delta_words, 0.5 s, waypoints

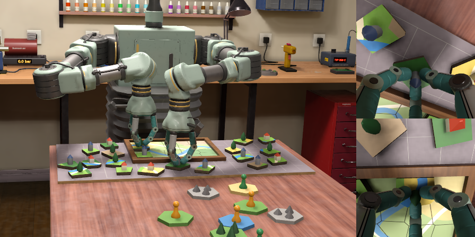R -103 508 1814, 0 100 1, 34 -1 94, 15, tips 0 -16 147, 13 8 147, -13 7 146. L 16 514 1652, 0 100 0, -37 0 -93, 14, tips 0 15 146, 13 -8 147, -13 -8 147. Base. Camera 1299, 1 23 97, 100 -3 0

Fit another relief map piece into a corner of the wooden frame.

R left 2 up 20 open 21t500490500i509505500m491505500 L right 5 up 35 away 5 ccw 5 close 14t500489495i487508492m514508492 B501500500
